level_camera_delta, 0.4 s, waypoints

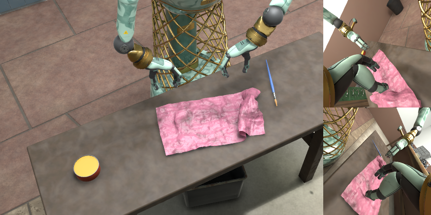R -51 853 825, 6 98 -16, 98 -3 20, 46, tips 13 10 104, 18 68 105, 3 69 105. L 166 853 868, 0 98 -17, 98 3 20, 46, tips 12 -10 104, 18 -68 105, 4 -69 105. Camera 1432, -6 76 65, 100 7 0

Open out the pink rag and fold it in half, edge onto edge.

R500571501499498499501t500500500i500500500m500500500 L499570499500501500501t500500500i500500500m500500500
